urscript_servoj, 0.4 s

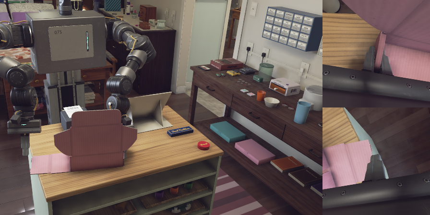R joints 105 34 -124 99 -61 -13 -14, 605 -344 65, 34 -11 -93, -24 -97 3, 0. L joints 91 0 -121 63 -42 -11 -36, 715 -4 28, 52 -12 -84, -23 -97 0, 9. Torso joints 747. Base. Camera 1722 -448 771, -77 47 -43, 49 87 7
servoj([1.8329, 0.6014, -2.1718, 1.7274, -1.0567, -0.2281, -0.2404]) # right
rq_move(255) # right
servoj([1.5913, -0.0067, -2.1067, 1.0994, -0.7416, -0.1977, -0.6255]) # left
rq_move(234) # left
set_torso([0.747])
set_base([0.000, 0.000, 0.0000])

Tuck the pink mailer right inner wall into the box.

servoj([1.7228, 0.5930, -2.1515, 1.6701, -1.0163, -0.2912, -0.2799]) # right
servoj([1.5667, -0.0123, -2.1194, 1.0761, -0.7133, -0.2073, -0.6405]) # left
rq_move(238) # left
set_base([0.000, 0.000, 0.0001])
